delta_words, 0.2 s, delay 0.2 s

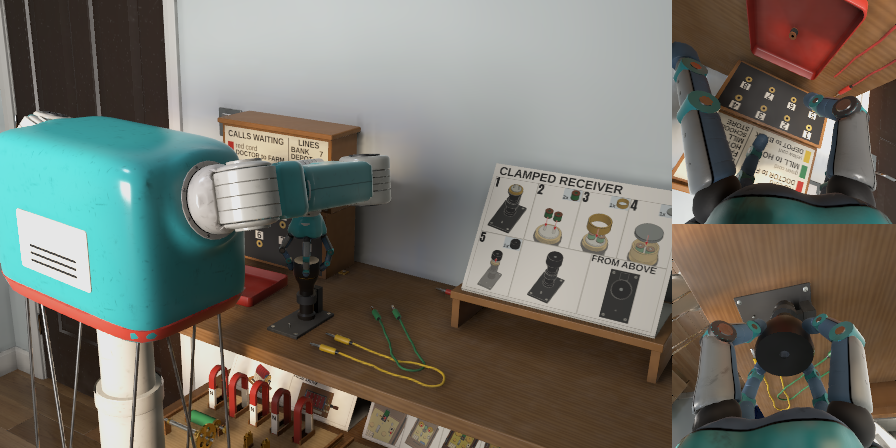R -57 664 1679, -2 100 0, 100 2 1, 54, tips 0 -34 122, 34 0 122, 0 34 123, -33 0 122. L -283 598 1834, 44 75 50, -67 64 -37, 60, tips 0 37 123, 95 0 110, 0 -37 123, -95 0 110. Base. Camera 800, 0 32 95, 100 -1 0

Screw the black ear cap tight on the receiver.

R left 1 near 1 tipnear 1 cw 55 close 15t500515495i476500492m500477492r522500492 L right 0 tipaway 0 open 1t500500500i501500499m500500500r498500499 B500500500
